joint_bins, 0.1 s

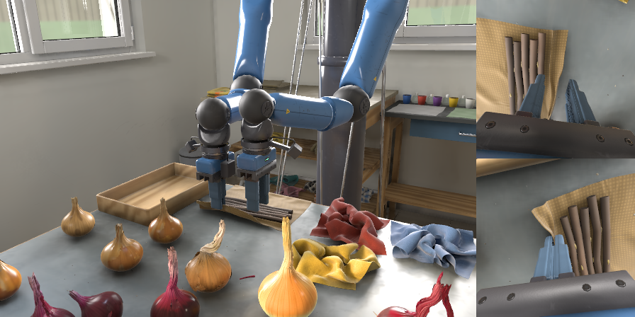R joints -22 25 71 0 -96 -72, 551 -26 32, 0 0 -100, -100 -6 0, 2. L joints -16 20 83 0 -104 -70, 540 86 58, 0 0 -100, 100 7 0, 33. Torso joints 656. Base. Camera 1262 589 452, -75 -58 -31, -60 80 -3

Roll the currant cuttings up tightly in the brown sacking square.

128 128 128 128 128 128 8 128 128 128 128 128 128 90 128 128 128 128
